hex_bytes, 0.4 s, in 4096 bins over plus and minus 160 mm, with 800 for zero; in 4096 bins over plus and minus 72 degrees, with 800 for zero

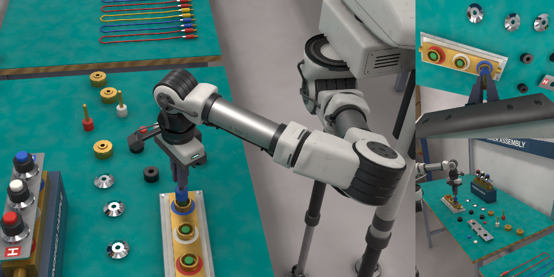R -56 826 787, 0 100 0, -58 0 81, 9. Base. Camera 959, 0 67 74, 100 0 0

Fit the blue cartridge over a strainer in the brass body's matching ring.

7F57FB8C680080080EFFF800800800
